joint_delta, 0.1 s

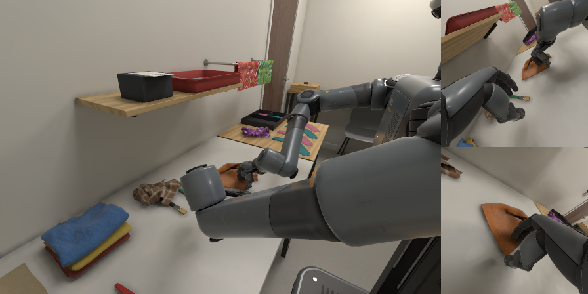R joints 77 18 -102 95 44 -97 141, 526 33 813, 10 -9 -99, 78 -62 13, 40, tips 17 19 123, 26 75 125, 6 75 124, -15 75 121. L joints 78 100 -115 105 1 32 70, 518 308 930, 15 -22 -96, -54 79 -27, 41, tips 17 -18 124, 26 -76 124, 6 -76 125, -15 -76 121. Torso joints 646. Base. Camera 262 688 1317, 46 -77 -43, -85 -52 2

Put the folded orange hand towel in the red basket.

R492492493486492507502499t500500500i500499500m500500500r500500500 L500500500500500500500501t500500500i500500500m500500500r500499500 B500500500
